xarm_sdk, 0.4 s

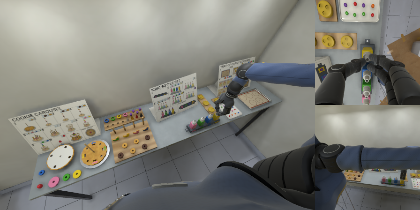R 557 -620 126, 0 1 -100, -100 -7 0, 4, tips 0 -15 177, 15 13 178, -15 9 177. Base. Head -15 50. Camera 138 -22 884, 61 -16 -77, -26 -97 0
arm.set_servo_cartesian([556.9, -619.7, 126.5, -179.7, 0.5, -85.9])
arm.set_gripper_position(22)
arm.move_thumb(0.0, -15.2, 176.6)
arm.move_index(15.2, 12.8, 178.1)
arm.move_middle(-15.2, 9.5, 177.4)
base.move(0.0, 0.0, 0.0)
head.move(-14.9, 50.1)

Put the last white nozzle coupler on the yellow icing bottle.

arm.set_servo_cartesian([556.7, -620.1, 125.7, -179.7, 0.5, -86.0])
arm.set_gripper_position(61)
arm.move_thumb(0.0, -19.4, 176.7)
arm.move_index(15.2, 17.0, 178.2)
arm.move_middle(-15.2, 13.5, 177.4)
base.move(0.1, 0.1, 0.0)
head.move(-14.7, 50.1)
